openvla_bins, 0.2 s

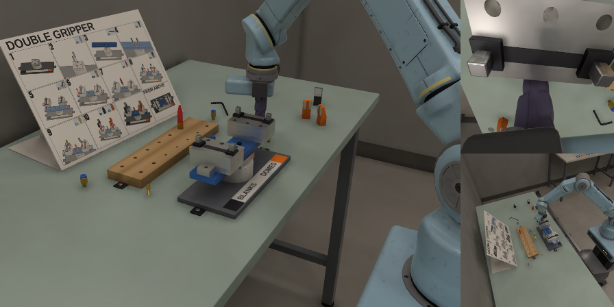R 66 -85 1156, -2 89 46, -99 -9 12, 0. Base. Camera 549, 2 -89 -45

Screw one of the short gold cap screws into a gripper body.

128 132 130 127 163 147 0 128 128 128
